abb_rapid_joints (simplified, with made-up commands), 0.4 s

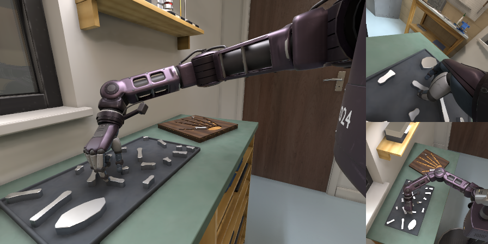R joints 82 33 -97 71 126 -68 -68, 505 -82 40, -17 -2 -99, -12 99 0, 18, tips 13 18 104, 13 61 105, 5 36 62, -8 34 55, -18 33 50. Torso joints 629. Base. Camera 202 182 260, 40 -88 -26, -91 -40 -2
MoveAbsJ [81.5,33.2,-97.1,70.8,126.2,-67.8,-67.7], v10, fine, tool0;
g_MoveTo 17.7;
Set_thumb [13.1,18.1,104.3];
Set_index [12.9,60.5,105.3];
Set_middle [5.5,36.5,62.3];
Set_ring [-8.1,34.2,55.0];
Set_little [-18.3,32.7,49.6];
Set_torso [629.4];
Set_base [0.0,0.0,0.0];

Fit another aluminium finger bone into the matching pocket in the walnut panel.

MoveAbsJ [80.5,32.8,-97.0,70.0,126.0,-67.7,-68.7], v10, fine, tool0;
g_MoveTo 14.2;
Set_thumb [13.1,22.1,104.3];
Set_index [12.9,55.5,105.3];
Set_middle [5.5,36.5,61.5];
Set_ring [-8.1,34.2,54.7];
Set_little [-18.1,32.7,49.3];
Set_base [0.1,0.1,0.0];
